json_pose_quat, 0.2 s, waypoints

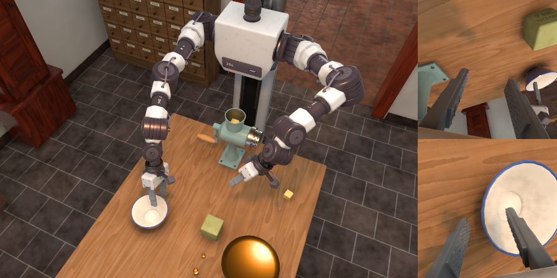R 751 -76 46, 33 17 -93, 94 -3 33, 55. L 608 177 141, 12 -48 -87, 86 -39 33, 55. Camera 1194 344 1149, -56 -26 -79, -42 91 -1
{"right": {"position": [0.751, -0.076, 0.046], "rotation": [0.057, 0.694, 0.694, 0.183], "gripper": 0.055}, "left": {"position": [0.608, 0.177, 0.141], "rotation": [0.244, 0.830, 0.496, -0.073], "gripper": 0.055}}

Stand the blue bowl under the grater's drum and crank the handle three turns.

{"right": {"position": [0.749, -0.077, 0.045], "rotation": [0.056, 0.694, 0.693, 0.186]}, "left": {"rotation": [0.245, 0.831, 0.495, -0.071], "gripper": 0.056}}
